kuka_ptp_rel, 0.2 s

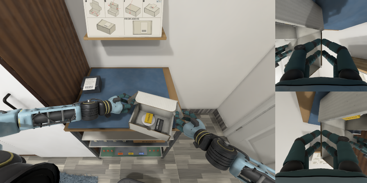R joints 22 63 -62 132 -11 -38 -31, 458 -111 149, 78 45 -44, -54 83 -12, 2, tips 19 -9 132, 19 9 131, -19 8 132, -19 -9 131. L joints 34 71 -69 123 5 -15 -41, 483 142 148, 68 -58 -44, 69 71 13, 0, tips 18 7 130, 19 -6 130, -19 -6 131, -19 7 131. Torso joints 748. Base. Head 14 48. Camera 129 19 647, 65 16 -74, 24 -97 0

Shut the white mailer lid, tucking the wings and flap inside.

R: GRIP(0.0)
R: SET_thumb({thumb_x 0.0, thumb_y 14.1, thumb_z -5.7})
R: SET_index({index_x 0.0, index_y -19.5, index_z -8.2})
R: SET_middle({middle_x 0.0, middle_y -14.2, middle_z -8.8})
R: SET_ring({ring_x 0.0, ring_y 14.7, ring_z -8.9})
L: GRIP(0.3)
L: SET_thumb({thumb_x 0.0, thumb_y -7.3, thumb_z -7.1})
L: SET_index({index_x 0.0, index_y 8.9, index_z -11.3})
L: SET_middle({middle_x 0.0, middle_y 9.2, middle_z -12.5})
L: SET_ring({ring_x 0.0, ring_y -8.7, ring_z -12.5})
